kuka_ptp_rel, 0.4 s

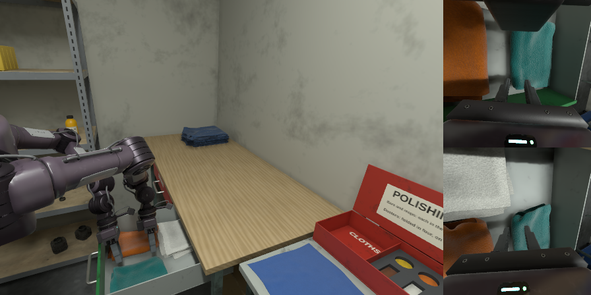R joints 88 -10 -133 66 -74 17 7, 444 -70 759, -14 -39 -91, -34 -84 41, 31. L joints 69 32 -110 110 -40 -19 132, 330 -26 758, 0 -44 -90, -39 -83 40, 31. Torso joints 718. Base. Camera 102 -740 1441, 69 64 -34, 69 -72 3

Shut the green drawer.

R: PTP_REL {A1 4.84, A2 5.34, A3 3.90, A4 7.11, A5 1.22, A6 -1.26, A7 0.81}
L: PTP_REL {A1 5.17, A2 -1.83, A3 1.53, A4 3.95, A5 -9.05, A6 -0.84, A7 9.44}
